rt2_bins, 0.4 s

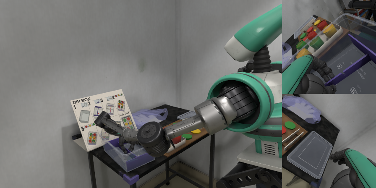R 353 -385 998, 1 0 -100, 100 1 1, 96, tips 15 -12 123, 21 106 124, 4 106 125, -13 107 122, -28 104 102. L 535 323 819, -2 -3 -100, 14 99 -3, 13, tips 15 -33 125, 23 -61 125, 5 -61 126, -10 -42 59, -22 -41 53. Base. Camera -221 845 1341, 74 -62 -24, -65 -76 -5

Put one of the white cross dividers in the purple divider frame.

0 128 128 128 128 128 128 0 128 128 128 128 128 128 128 128 128 128 128 128 128 128 128 128 128 147 128 128 128 215 128 128 128 129 128 128 129 128 128 128 129 131 129 130 131 128 128 128
